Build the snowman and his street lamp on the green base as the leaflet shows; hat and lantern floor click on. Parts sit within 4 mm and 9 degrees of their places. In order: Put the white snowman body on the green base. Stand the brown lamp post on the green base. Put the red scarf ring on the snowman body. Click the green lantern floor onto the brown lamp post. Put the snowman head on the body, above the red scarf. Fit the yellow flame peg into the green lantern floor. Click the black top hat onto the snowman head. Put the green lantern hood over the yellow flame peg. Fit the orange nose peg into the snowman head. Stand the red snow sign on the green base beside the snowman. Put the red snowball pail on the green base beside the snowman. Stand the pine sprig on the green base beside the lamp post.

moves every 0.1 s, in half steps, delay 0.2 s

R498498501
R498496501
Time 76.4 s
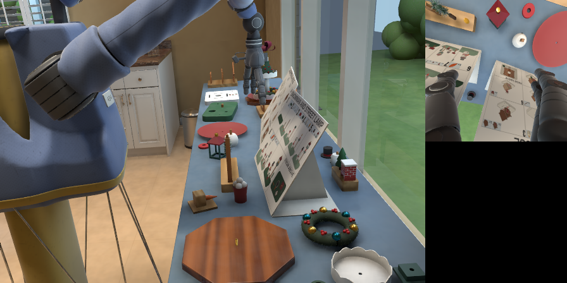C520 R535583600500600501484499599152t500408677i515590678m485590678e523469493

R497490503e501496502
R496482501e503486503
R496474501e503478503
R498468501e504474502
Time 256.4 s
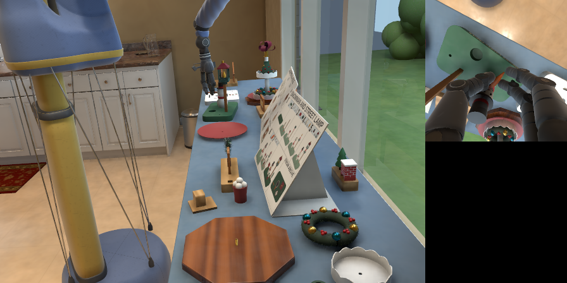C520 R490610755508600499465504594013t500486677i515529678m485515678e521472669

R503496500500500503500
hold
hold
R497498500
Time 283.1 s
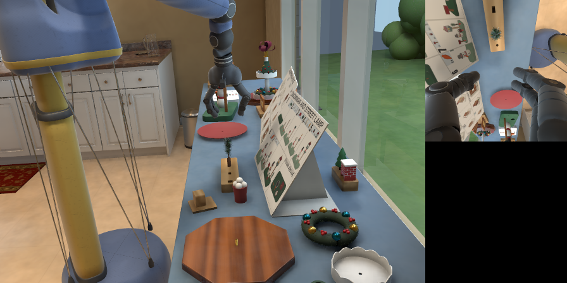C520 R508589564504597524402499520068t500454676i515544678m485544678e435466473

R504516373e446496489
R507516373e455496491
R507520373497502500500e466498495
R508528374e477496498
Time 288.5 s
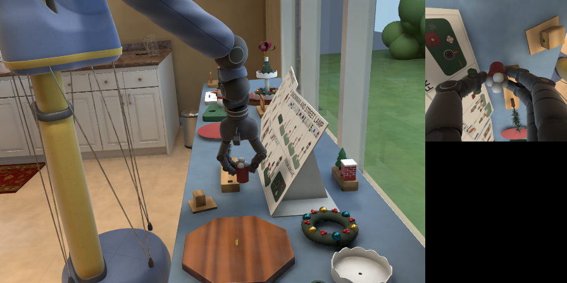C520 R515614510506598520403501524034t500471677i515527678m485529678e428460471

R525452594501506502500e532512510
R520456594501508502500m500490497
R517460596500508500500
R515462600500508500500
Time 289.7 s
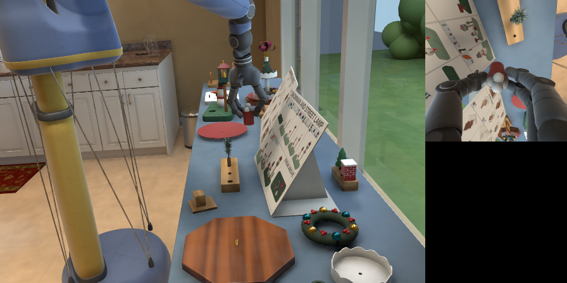C520 R526591574509598519409500542034t500472676i515527678m485528678e455464481

R474496604503510500500
R471498604503508500500
R470502603500508500500e581506557
R467504600500510500500e581504567
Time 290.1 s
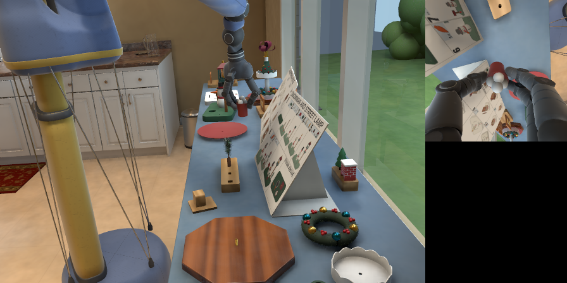C520 R523590595510598518412500547034t500472676i515527678m485528678e471465490

R464506602500510500500e583506571
R463510601500510500500e581514576
R461510602501510502500e579516583
R460510598501510502500e574516589
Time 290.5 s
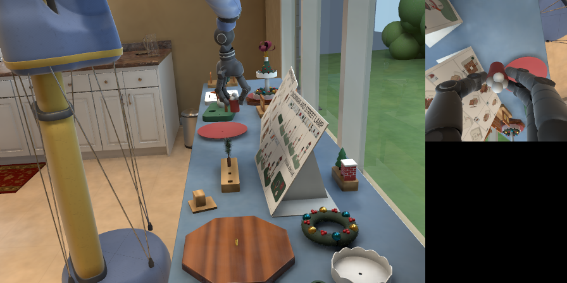C520 R516591620511598518416500554034t500472676i515527678m485528678e491467506

R461510599502508499500e573514598
R461512599502508499500
R461512599500510500500
R460512600500510500500
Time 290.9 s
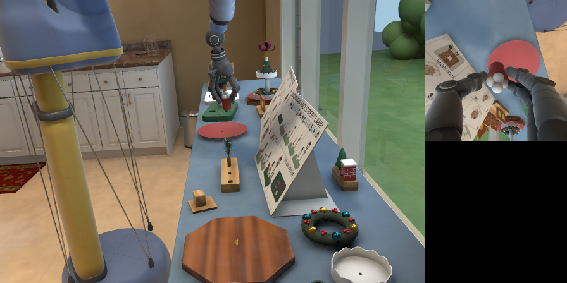C520 R508595642513598517420499561034t500472676i515527678m485528678e510470528

R464512599500508500500e553522623
R464512599500508500500e547520626
R465510601502508499500e539518625
R467510600502508499500
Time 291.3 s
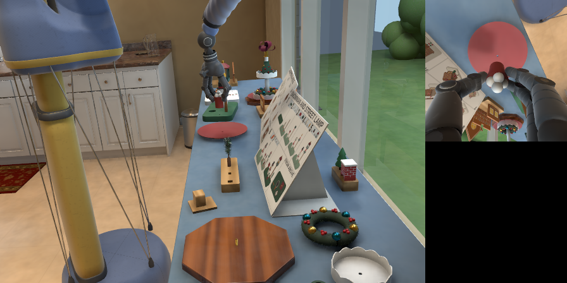C520 R500598664514598516425499566034t500472676i515527678m485528678e524475556

R470510600500508500500
R471510604500508500500
R472508603500508500500e511514623
R474508604502508499500
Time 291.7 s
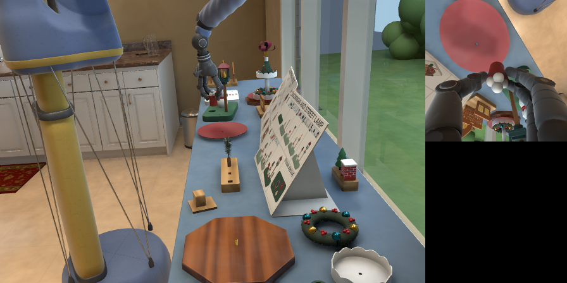C520 R493601687515598516429499571034t500472676i515527678m485528678e532480586

R476508605502506499500e499498619
R480508602500506500500e494496616
R482508602500506500500e488508605
R487512598502506499500e483520591
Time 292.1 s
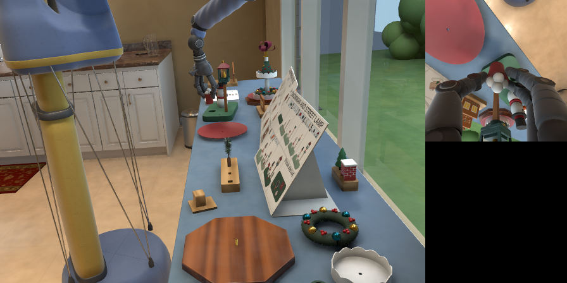C520 R488604710516598515434499575034t500472676i515527678m485528678e533482615

R495514583502504499500e483518572
R506520553
R509516526
R503506510
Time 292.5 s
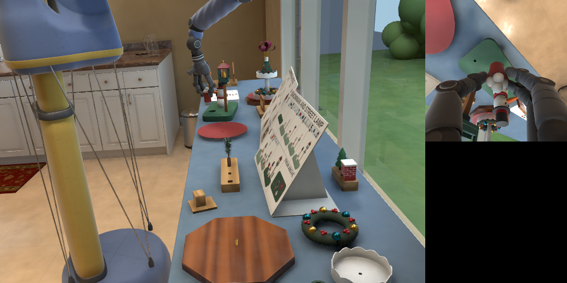C520 R486607731516598514437499578034t500472676i515527678m485528678e530484637

hold
hold
hold
R497498500500502500500
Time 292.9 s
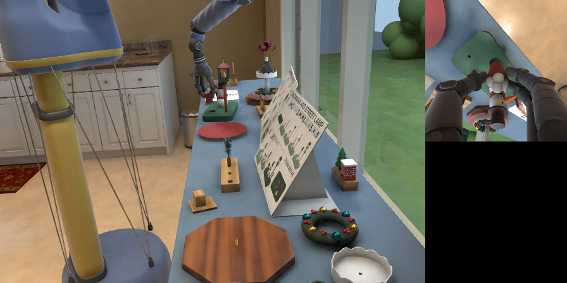C520 R487610735516598514437499578034t500472676i515527678m485528678e529486639

R501504502
R510516505
R514522507
R514522507501502502500
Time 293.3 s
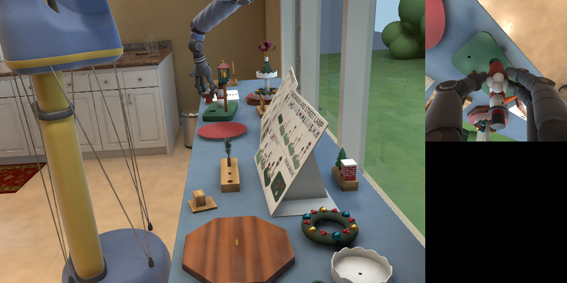C520 R487610735516598514438499578034t500472676i515527678m485528678e529486639

R507524505
R500532503500500500500
R496530501
R496520501e497512500
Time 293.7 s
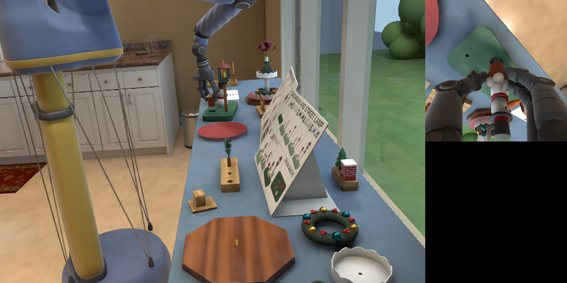C520 R491616736515598514438498579034t500472676i515527678m485528678e529490638

R498510501e499506498
R498506501e500504497
R497506500
R497506500
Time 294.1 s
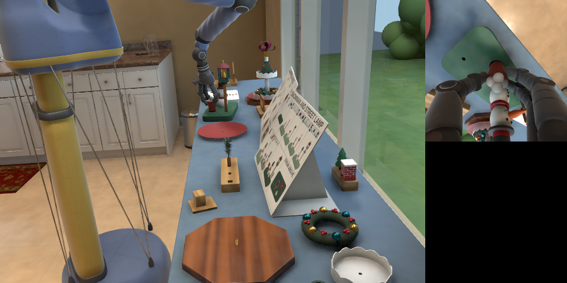C520 R491621736516598514438499579034t500472676i515527678m485528678e528493639

R497510500
R497516500
R497520500
R498520501
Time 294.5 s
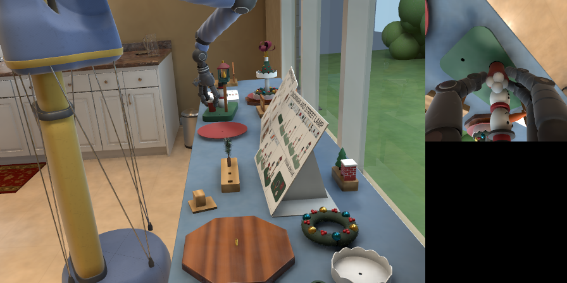C520 R491623736516598514438498579033t500472676i515527678m485527678e528494638

R498514501t500510497m500495499
R498504501
hold
hold
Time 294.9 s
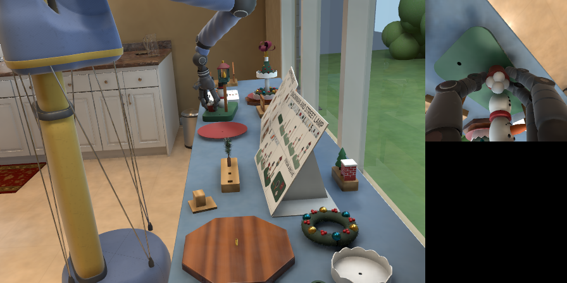C520 R490627736515598514438498579031t500473676i515527678m485525677e527497639

R498482501
R498466501
R494458500498500501500
R492458499498498504500e507472496
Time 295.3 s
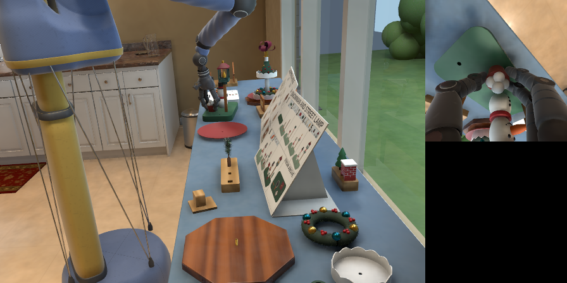C520 R490627736516598514438498579031t500473676i515527678m485525677e527497638

R489458499498498507500
R492460499498498507500
R492464499497498505500
R490468498497500505500
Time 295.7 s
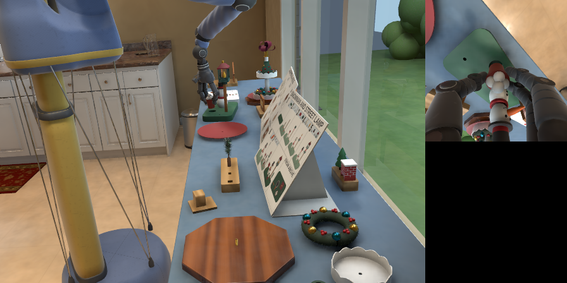C520 R489618735513598514437497578031t500473676i515527678m485525677e529491637

R492480499
hold
hold
hold
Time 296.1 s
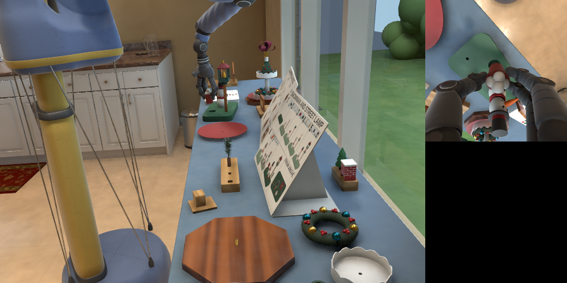C520 R488612735509599512437496578031t500473676i515527678m485525677e530487637

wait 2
Ri500490497
hold
R496498501
hold
R497498500
R500500500
R505510503497500503500
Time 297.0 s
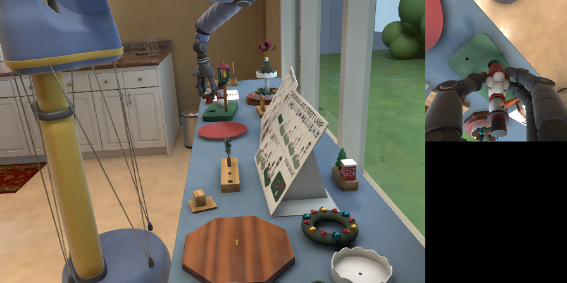C520 R488612735509599512437496578031t500473676i515527678m485525677e530488637

R511520506494498505500
R512522508495498507500
R511520506497500505500
R505526503
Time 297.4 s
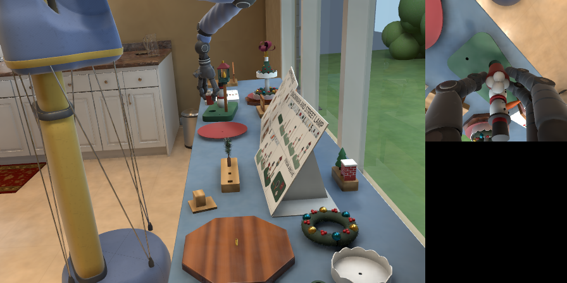C520 R490614736507599510437496577031t500473676i515527678m485525677e529489638

R498530501e495516504
R497524500
R497514500
R497510500
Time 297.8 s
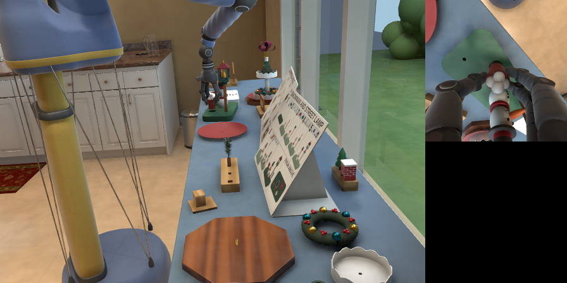C520 R491621736504600508437496577031t500473676i515527678m485525677e528492639

R497508500
R497506500
R498506501
R498510501
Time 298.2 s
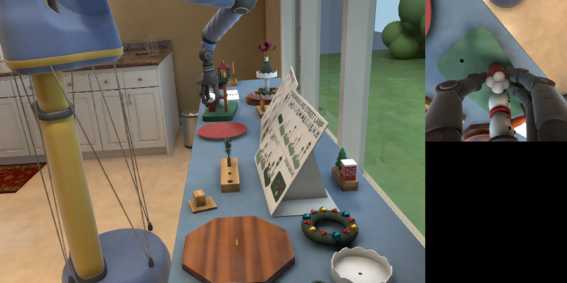C520 R491624736504600509437496578031t500473676i515527678m485525677e528494639

R497516500
R497518500
R497516500
R497510500
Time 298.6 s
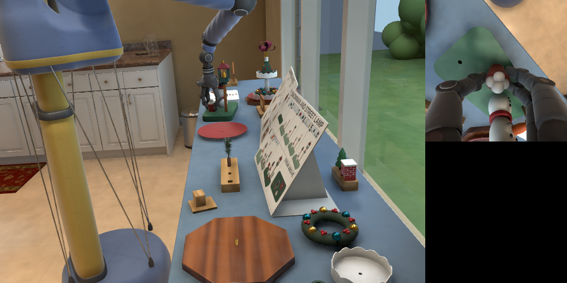C520 R491627736504600508437496577031t500473676i515527678m485525677e527496639

hold
hold
Rt500505499i500494498m500497499
Rt500501500i500500501m500499500
